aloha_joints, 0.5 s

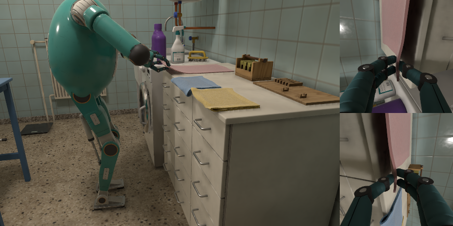R joints 49 44 -83 136 -25 -102 93, 406 -117 910, 94 -1 -35, 35 0 94, 0, tips 0 -11 146, 12 5 148, -12 7 148. L joints 52 44 -85 136 -21 -102 96, 410 113 912, 93 -1 -37, -37 0 -93, 0, tips 0 9 146, 12 -7 148, -12 -7 147. Torso joints 487. Base. Camera 124 -1520 1133, 20 92 -34, 98 -21 -1
[0.916, 0.773, -1.486, 2.380, -0.371, -1.772, 1.668, 0.00, 0.000, 0.009, 0.146, 0.012, -0.007, 0.148, -0.012, -0.007, 0.147, 0.851, 0.762, -1.453, 2.377, -0.433, -1.775, 1.626, 0.00, 0.000, -0.011, 0.146, 0.012, 0.005, 0.148, -0.012, 0.007, 0.148, 0.487, 0.000, 0.000, 0.000]

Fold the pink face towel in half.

[1.041, 0.799, -1.174, 2.489, 0.220, -1.866, 1.566, 0.00, 0.000, -0.007, 0.139, 0.012, 0.006, 0.142, -0.012, 0.006, 0.142, 0.925, 0.756, -1.089, 2.502, 0.129, -1.897, 1.462, 0.00, 0.000, 0.005, 0.139, 0.012, -0.007, 0.142, -0.012, -0.007, 0.142, 0.488, 0.000, 0.000, 0.000]
